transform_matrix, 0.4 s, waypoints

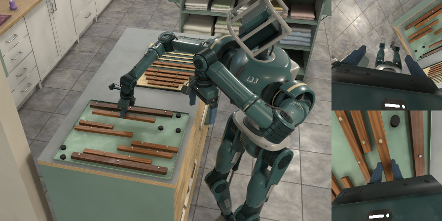R 474 -439 64, 15 -14 -98, -68 -73 0, 25. L 399 123 446, 0 0 -100, 0 -100 0, 110. Base. Camera 1015 972 1297, -38 -68 -63, -87 49 -1
right matrix: 0.715 -0.684 0.148 0.474 -0.669 -0.730 -0.143 -0.439 0.205 0.003 -0.979 0.064; gripper: 0.025
left matrix: 1.000 0.001 -0.001 0.399 0.001 -1.000 -0.001 0.123 -0.001 0.001 -1.000 0.446; gripper: 0.110
base: 0.000 0.000 0.000

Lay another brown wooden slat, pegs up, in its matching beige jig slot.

right matrix: 0.715 -0.684 0.146 0.342 -0.670 -0.729 -0.140 -0.535 0.203 0.002 -0.979 0.082; gripper: 0.000
left matrix: 1.000 0.001 0.000 0.398 0.001 -1.000 -0.001 0.123 0.000 0.001 -1.000 0.446
